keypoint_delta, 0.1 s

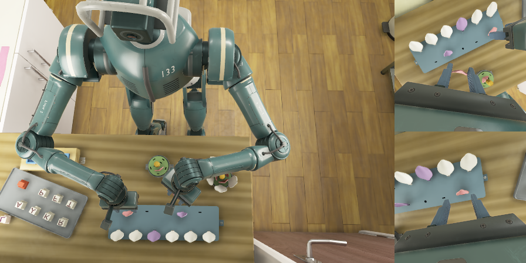R -242 990 -14, 0 96 -28, -100 0 0, 50. L -66 913 26, -21 94 -26, -77 0 63, 36. Base. Camera 1087, 0 97 26, 100 0 0

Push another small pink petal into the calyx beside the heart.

R494505488498501503498501505 L469500535494497523460497510 B500500500
